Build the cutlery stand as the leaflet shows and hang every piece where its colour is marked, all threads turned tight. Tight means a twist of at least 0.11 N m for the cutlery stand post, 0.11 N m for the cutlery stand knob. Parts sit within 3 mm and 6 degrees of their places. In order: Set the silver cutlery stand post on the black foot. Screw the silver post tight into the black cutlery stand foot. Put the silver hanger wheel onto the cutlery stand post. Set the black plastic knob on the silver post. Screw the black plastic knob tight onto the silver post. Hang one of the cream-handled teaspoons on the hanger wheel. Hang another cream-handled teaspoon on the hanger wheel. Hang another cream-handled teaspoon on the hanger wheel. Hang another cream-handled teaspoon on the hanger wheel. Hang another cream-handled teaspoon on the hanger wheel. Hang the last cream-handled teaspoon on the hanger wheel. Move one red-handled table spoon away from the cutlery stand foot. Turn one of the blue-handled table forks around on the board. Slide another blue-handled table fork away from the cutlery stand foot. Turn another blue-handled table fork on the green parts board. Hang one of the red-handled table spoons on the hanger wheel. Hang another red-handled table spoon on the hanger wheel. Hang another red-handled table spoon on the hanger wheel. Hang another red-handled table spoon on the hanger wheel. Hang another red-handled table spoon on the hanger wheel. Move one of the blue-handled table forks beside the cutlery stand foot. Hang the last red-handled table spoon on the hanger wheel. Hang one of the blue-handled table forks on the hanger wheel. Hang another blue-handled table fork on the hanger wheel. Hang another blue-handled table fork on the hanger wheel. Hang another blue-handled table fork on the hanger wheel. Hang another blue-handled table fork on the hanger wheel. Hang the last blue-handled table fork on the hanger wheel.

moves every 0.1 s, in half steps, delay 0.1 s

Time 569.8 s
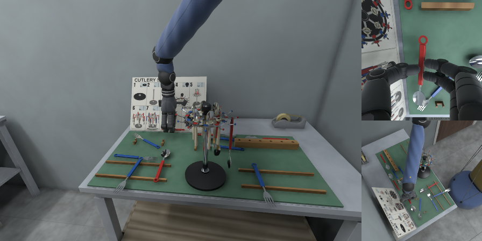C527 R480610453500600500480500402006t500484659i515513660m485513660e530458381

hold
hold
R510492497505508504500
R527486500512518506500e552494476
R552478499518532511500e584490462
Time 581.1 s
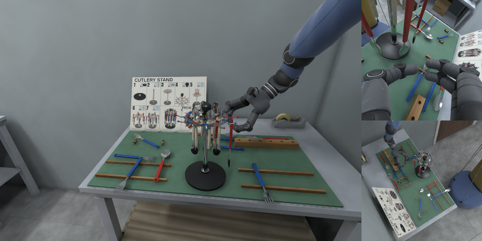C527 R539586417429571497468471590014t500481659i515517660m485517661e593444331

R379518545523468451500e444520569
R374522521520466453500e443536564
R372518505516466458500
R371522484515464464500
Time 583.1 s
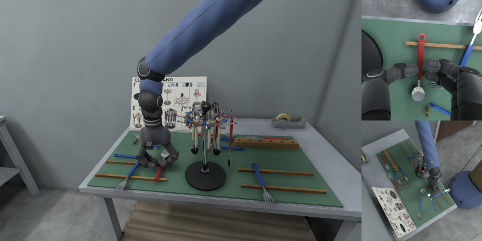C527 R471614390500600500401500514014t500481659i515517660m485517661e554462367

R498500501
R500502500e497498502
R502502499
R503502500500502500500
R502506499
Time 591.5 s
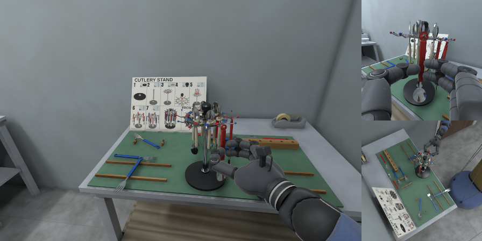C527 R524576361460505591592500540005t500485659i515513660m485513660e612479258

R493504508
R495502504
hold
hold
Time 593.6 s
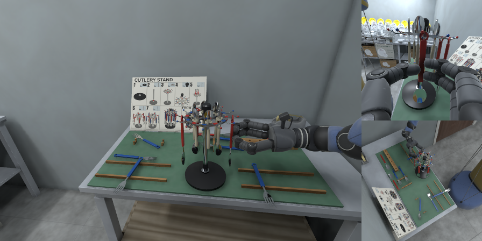C527 R536577379401504515515499599006t500486659i515514660m485514660e608477285

R496498498500498497500
R496500491500508500500t500503498e505514469
R497500490500508500500e503518468
Re500510487
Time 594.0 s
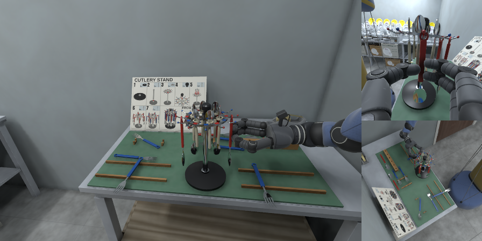C527 R535578380401504512512499599006t500486659i515514660m485514660e608477286

hold
hold
hold
R497498500500504500500
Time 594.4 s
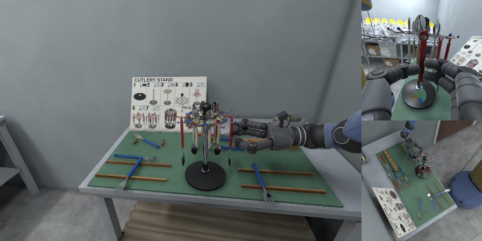C527 R535578379401504514514499599006t500485659i515514660m485514660e608477285

R499498498501506502500t500502499m500497499
Rt500501500i500499500m500499500
Rt500499500i500501500m500501500
Rt500498500i500503500m500503500
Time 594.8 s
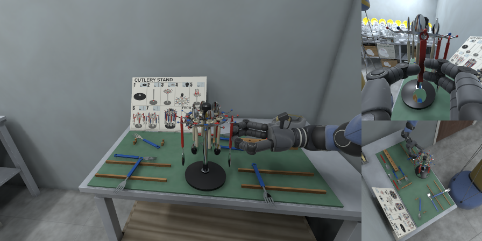C527 R536578379401504516516499599006t500485659i515514660m485514660e608478283

R497498500t500496500i500504500m500504500
Ri500503500m500503500
hold
hold
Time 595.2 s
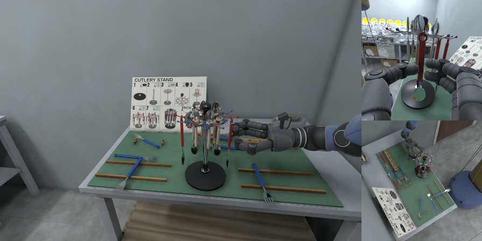C527 R536578380401504516516499599012t500482659i515517660m485517660e608479283

hold
hold
hold
hold
R508496497
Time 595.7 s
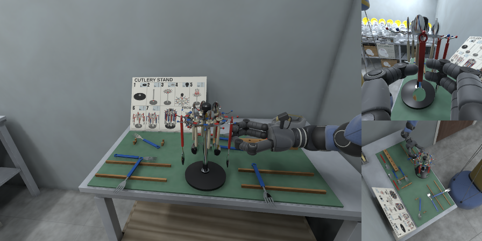C527 R536578380401504516516499599013t500481659i515517660m485517660e608479283

R521496495
R540494497506500495500
R552492504513498490500t500497500i500503500m500503500
R551490515524496482500t500488500i500512500m500512500
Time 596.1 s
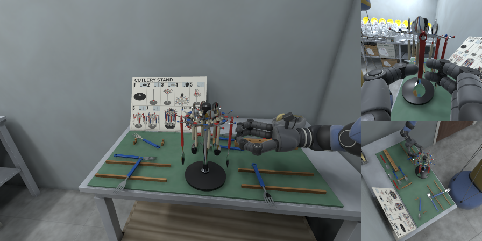C527 R541578379401505516516497599013t500481659i515517660m485517660e609478282

R545490527534494475500t500482503i500519504m500520504
R538490531537492473500t500482509i500518509m500519509e503458530
R531490535539490471500t500486509i500513508e501458529
R524492532539490471500i500508506m500507506e499458533
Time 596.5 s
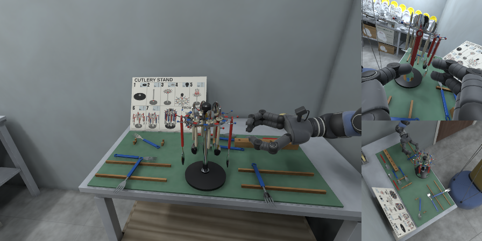C527 R551577385403516515510473596047t500465663i515534665m485534665e610469287

R526492538542488469500e495458541
R531496545547482463500t500498502e493460548
R534498552552476459500e488460551
R534502552551472458500t500501500e484464556
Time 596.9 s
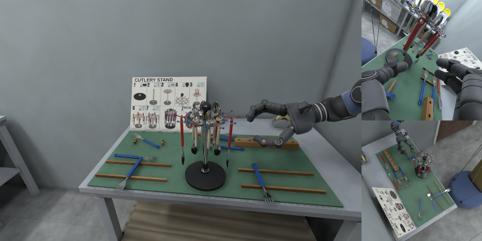C527 R558577393407533515492443582062t500457669i515542671m485541671e610459294

R536504553552468456500t500501499e481466559
R535506554552464456500e477472559
R536510553549462456500e477482559
R533512555548456454500e473490565
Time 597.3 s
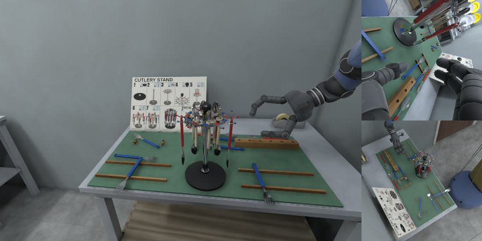C527 R567579404417555513457424549062t500457669i515542671m485542671e607452304

R535514554545452457500e467496567
R532518553541450457500e464502569
R531520552538448457500e465506571
R529522553535444457500e459510573
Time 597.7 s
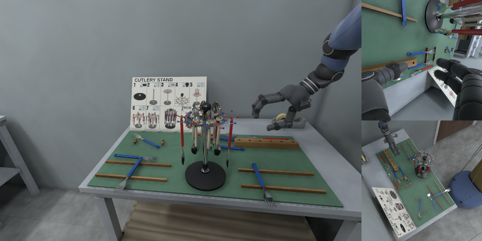C527 R576584416434574510426433503062t500457669i515542671m485542671e602450315

R531526552532442459500e454514576
R530528550527440460500e449516575
R530530550525438459500e446522572
R527532550520436460500e440526574
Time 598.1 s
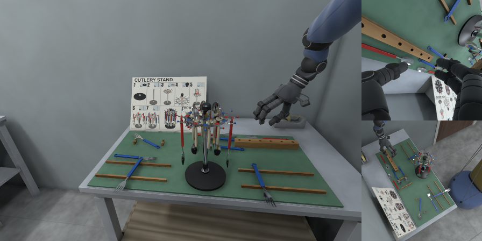C527 R584590428455589506420462454062t500457669i515542671m485542671e594451329

R526534548517434460500e438530578
R526536548514434462500e433536577
R526538545508436464500e426546575
R520544540505440466500e427558569
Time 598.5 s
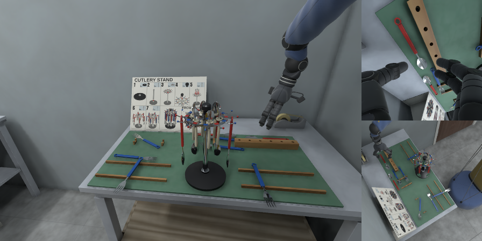C527 R592598439478598502446490417062t500457669i515542671m485542671e583455343

R515548534503448470500e430564554
R510550520502464479500e439568542
R504548509500480487500
R500538503
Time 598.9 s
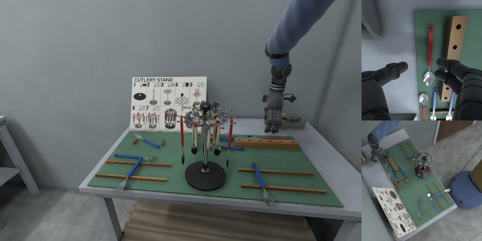C527 R597608446497600500480499402062t500457669i515542671m485542671e571465353

R497522500502498496500
R498508497
R496500495
hold
